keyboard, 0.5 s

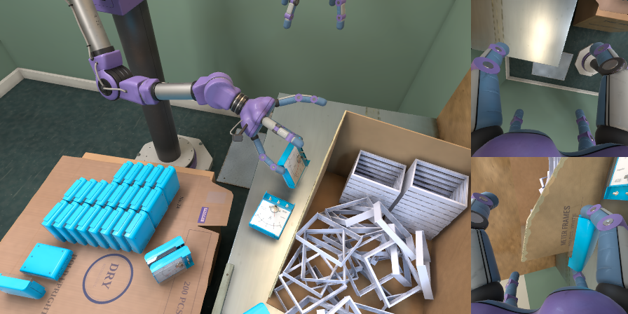R 169 633 587, 83 31 -46, 14 68 72, 195, tips 0 -124 170, 94 -3 181, -4 95 181, -124 0 170. L 233 444 967, 0 100 0, -75 0 -66, 195, tips 0 110 179, 110 0 179, 0 -110 179, -110 0 179. Camera 1615, -1 77 64, 100 1 0

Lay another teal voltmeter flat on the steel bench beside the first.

R> d14 f48 s7 x12
